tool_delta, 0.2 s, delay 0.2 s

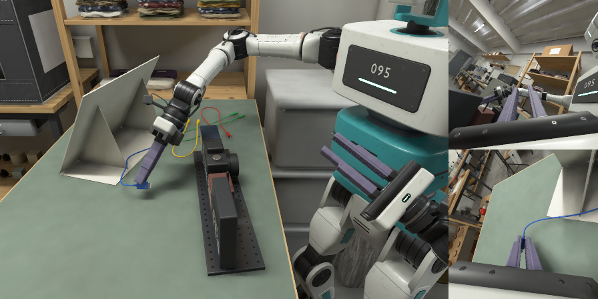R -218 494 687, -46 73 -51, 2 59 81, 11. L 214 307 539, -70 -39 60, 70 -56 45, 26. Base. Camera 549, 0 51 86, 100 -1 0

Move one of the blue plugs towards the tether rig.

R496523516522501510513 L500500500500500500500 B500500500
